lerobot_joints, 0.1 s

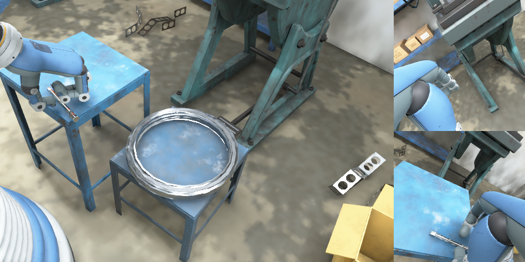R joints 76 -12 36 96 39 75 -27, 439 55 464, -1 -1 -100, 98 -21 0, 12, tips 29 48 176, 32 102 178, 11 70 120, -18 65 107. L joints 106 -4 -2 85 0 16 5, 789 241 625, 0 0 -100, -100 0 0, 154, tips 26 17 196, 37 -167 198, 7 -168 200, -22 -169 194. Torso joints 197. Camera 144 -589 1094, 55 40 -73, 67 -74 11
{"right_j1.pos": 75.8, "right_j2.pos": -12.5, "right_j3.pos": 35.6, "right_j4.pos": 96.2, "right_j5.pos": 38.7, "right_j6.pos": 75.0, "right_j7.pos": -27.2, "right_grip.pos": 8, "right_thumb_x.pos": 29.2, "right_thumb_y.pos": 48.5, "right_thumb_z.pos": 176.0, "right_index_x.pos": 31.6, "right_index_y.pos": 102.2, "right_index_z.pos": 178.3, "right_middle_x.pos": 10.9, "right_middle_y.pos": 69.7, "right_middle_z.pos": 119.8, "right_ring_x.pos": -18.3, "right_ring_y.pos": 64.7, "right_ring_z.pos": 106.8, "left_j1.pos": 106.1, "left_j2.pos": -4.1, "left_j3.pos": -1.8, "left_j4.pos": 84.9, "left_j5.pos": -0.3, "left_j6.pos": 16.2, "left_j7.pos": 4.7, "left_grip.pos": 100, "left_thumb_x.pos": 26.4, "left_thumb_y.pos": 17.3, "left_thumb_z.pos": 196.4, "left_index_x.pos": 37.1, "left_index_y.pos": -167.1, "left_index_z.pos": 198.5, "left_middle_x.pos": 7.1, "left_middle_y.pos": -167.8, "left_middle_z.pos": 199.5, "left_ring_x.pos": -22.1, "left_ring_y.pos": -168.6, "left_ring_z.pos": 193.7, "t1.pos": 196.9}

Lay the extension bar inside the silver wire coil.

{"right_j1.pos": 74.4, "right_j2.pos": -12.7, "right_j3.pos": 34.7, "right_j4.pos": 94.5, "right_j5.pos": 37.8, "right_j6.pos": 74.4, "right_j7.pos": -26.9, "right_grip.pos": 8, "right_thumb_x.pos": 29.3, "right_thumb_y.pos": 48.3, "right_thumb_z.pos": 175.5, "right_index_x.pos": 31.5, "right_index_y.pos": 101.9, "right_index_z.pos": 178.3, "right_middle_x.pos": 10.9, "right_middle_y.pos": 69.8, "right_middle_z.pos": 120.0, "right_ring_x.pos": -18.3, "right_ring_y.pos": 64.7, "right_ring_z.pos": 106.9, "left_j1.pos": 106.1, "left_j2.pos": -4.1, "left_j3.pos": -1.8, "left_j4.pos": 84.9, "left_j5.pos": -0.3, "left_j6.pos": 16.1, "left_j7.pos": 4.7, "left_grip.pos": 100, "left_thumb_x.pos": 26.4, "left_thumb_y.pos": 17.3, "left_thumb_z.pos": 196.4, "left_index_x.pos": 37.1, "left_index_y.pos": -167.0, "left_index_z.pos": 198.5, "left_middle_x.pos": 7.1, "left_middle_y.pos": -167.6, "left_middle_z.pos": 199.6, "left_ring_x.pos": -22.1, "left_ring_y.pos": -168.5, "left_ring_z.pos": 193.7, "t1.pos": 196.9}
